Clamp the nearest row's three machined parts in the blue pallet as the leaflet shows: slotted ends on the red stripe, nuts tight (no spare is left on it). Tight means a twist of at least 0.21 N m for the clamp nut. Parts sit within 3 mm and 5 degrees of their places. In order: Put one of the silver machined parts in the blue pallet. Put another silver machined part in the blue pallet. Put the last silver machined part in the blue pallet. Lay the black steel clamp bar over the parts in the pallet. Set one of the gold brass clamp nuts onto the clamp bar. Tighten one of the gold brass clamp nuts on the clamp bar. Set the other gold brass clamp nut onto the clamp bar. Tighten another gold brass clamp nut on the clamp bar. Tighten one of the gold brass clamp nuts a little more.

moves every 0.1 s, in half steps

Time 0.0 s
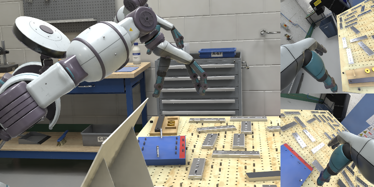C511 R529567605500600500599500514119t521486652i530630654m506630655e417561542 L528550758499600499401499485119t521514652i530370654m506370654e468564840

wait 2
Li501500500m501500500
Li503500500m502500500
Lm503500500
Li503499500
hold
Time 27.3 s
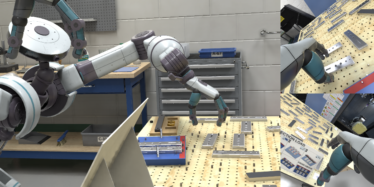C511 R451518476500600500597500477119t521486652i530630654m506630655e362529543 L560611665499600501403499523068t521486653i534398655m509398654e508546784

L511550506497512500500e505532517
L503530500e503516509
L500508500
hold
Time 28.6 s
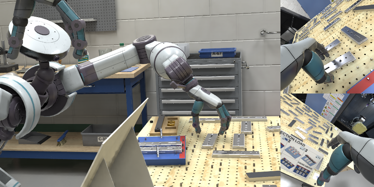C511 R451518476500600500597500477119t521486652i530630654m506630655e362529543 L562618666500600500404500528068t521486653i534398655m509398654e508551786

L500516500t501496500i500504500m500503500
L501532501t501494500i500505500m500505500
L503534500500502500500i500505500m500505500
L503524500t500496500i500505500m500505500
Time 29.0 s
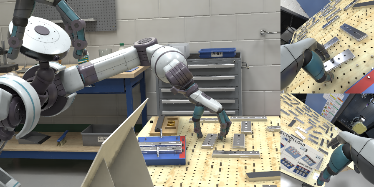C511 R452518476500600500597500477119t521486652i530630654m506630655e362529543 L562624666500600500404500529058t522481653i534402655m509402654e509554786

L501514501500500500500i500502500m500501500
Lt500487499i499507500m500506499
Lt500499500i500502500m500502500
Lt500495500i500504500m500504500
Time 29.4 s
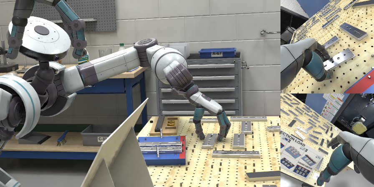C511 R451518476500600500597500477119t521486652i530630654m506630655e362529543 L562624666500600500404500529047t522474653i534407655m509407654e509555787

Lt501488498i499509499m500508499
Lt502475494i499515497m499514496
Lt503467491i498518496m499517495
Lt502472491i499516496m499515495
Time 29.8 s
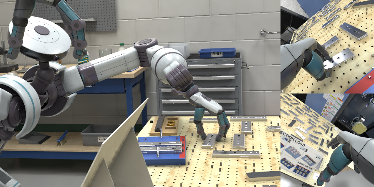C511 R451518476500600500597500477119t521486652i530630654m506630655e362529543 L562625667500600500404500529033t522466652i533413654m509413653e509555787

Lt503471491i499517496m500516496
Lt503471490i499518496
hold
Li498517496
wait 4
L499500499
L499484499e496486501
L499462499e493476501
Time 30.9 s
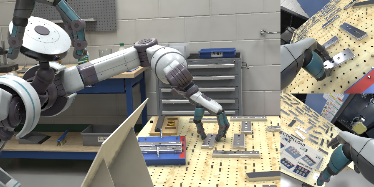C511 R452518476500600500597500477119t521486652i530630654m506630655e362529543 L562624666499600500404499529033t522466652i534414654m509413654e509553786

L499428499500504500500e489466505
L490406496500510500500e486462508
L470418492497526500500e484476524
L454446486494544500500e487498535
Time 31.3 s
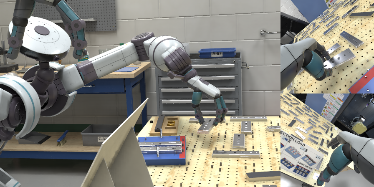C511 R451518476500600500597500477119t521486652i530630654m506630655e362529543 L559607665500600499408500538033t522467652i534414654m509414654e506547789

L447476485493552498500e489510538
L445492484493552498500
L442498483493552498500
L442500483494554497500
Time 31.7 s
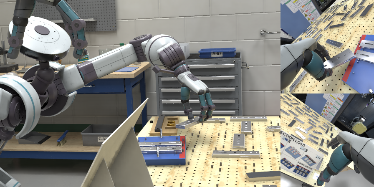C511 R452518476500600500597500477119t521486652i530630654m506630655e362529543 L547604662501600495429504570033t522467652i534414654m509414654e505551796

L445500484494554497500
L445502484494552497500e501530516
L444500482494552497500e503528511
L444500482494554497500e507536504
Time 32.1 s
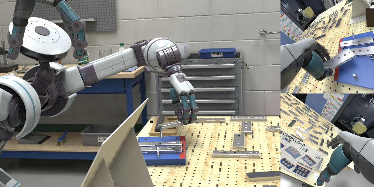C511 R452518476500600500597500477119t521486652i530630654m506630655e362529543 L535604658502600491461509592033t522467652i534414654m509414654e505557799

L444498482494554497500e508534500
L445504484494552497500
L448516484496548496500
L455534488497542497500
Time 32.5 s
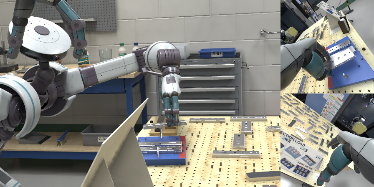C511 R451518476500600500597500477119t521486652i530630654m506630655e362529543 L524605654503599487499513599033t522467652i534414654m509414654e507564798

L473544492497526500500
L490546496499510501500e506528494
L499528499e501508499
Le500502500
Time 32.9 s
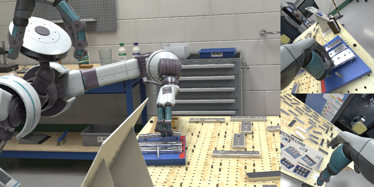C511 R452518476500600500597500477119t521486652i530630654m506630655e362529543 L520613653502599486511514598033t522467652i534414654m509414654e508570797

hold
L497500500
L500502500
L504508499500502503500
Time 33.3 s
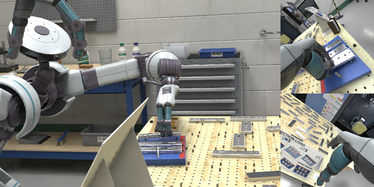C511 R451518476500600500597500477119t521486652i530630654m506630655e362529543 L520613653502599486511514598033t522467652i534414654m509414654e508571797

L507514496500502506500
L506514497499500504500
L501510499
L497506503
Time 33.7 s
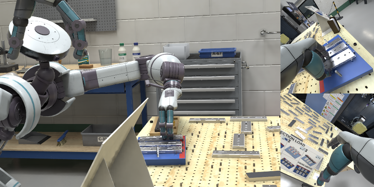C511 R452518476500600500597500477119t521486652i530630654m506630655e362529543 L521616652499599485511515598033t522467652i534414654m509414654e509573797

L494504506
L494502506503500500500
L496502504506500500500
L496504501510500502500
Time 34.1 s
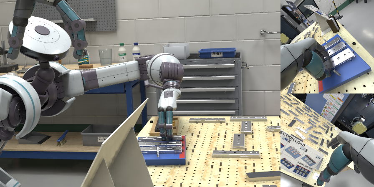C511 R452518476500600500597500477119t521486652i530630654m506630655e362529543 L521617653499599487510513599033t522466652i534413654m509413654e509573797

L497506497517502503500m499516494
L499508493517502503500
L500508492514500503500e509478466
L499506496510500502500
